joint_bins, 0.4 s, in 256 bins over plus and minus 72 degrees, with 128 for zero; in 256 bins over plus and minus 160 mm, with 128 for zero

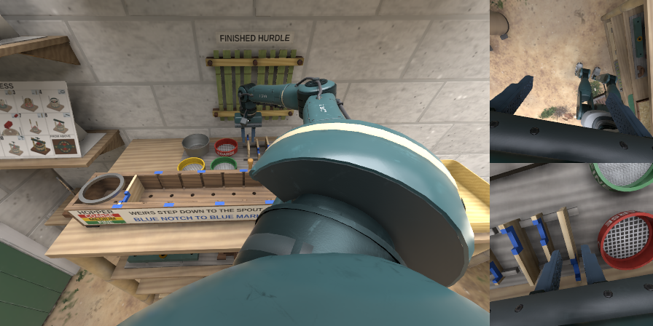R joints 81 77 -96 56 -84 77 -144, 402 -651 92, -1 -1 -100, 84 54 -1, 30. L joints 153 59 -114 100 -54 114 -137, 347 316 466, 0 0 -100, 0 -100 0, 110. Torso joints 452. Base. Head -59 42. Camera 72 -72 547, 38 -64 -67, -86 -51 0

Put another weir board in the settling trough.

123 126 127 125 131 123 127 4 128 128 128 128 128 128 128 255 128 128 128 128 128 128
